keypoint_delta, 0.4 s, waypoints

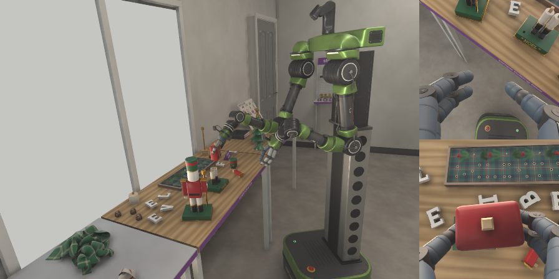R -9 529 1488, -49 84 22, 40 -1 92, 63, tips 0 -40 145, 12 40 146, -12 40 146. L 231 533 1267, -57 82 -5, -8 0 100, 42, tips 0 30 145, 12 -29 147, -12 -29 147. Base. Camera 1597, -3 30 95, 100 9 0

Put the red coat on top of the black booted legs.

R476527440505499521501499491t500516497i500486498m500487498 L500500500501500495500500504t500500500i500500500m500500500
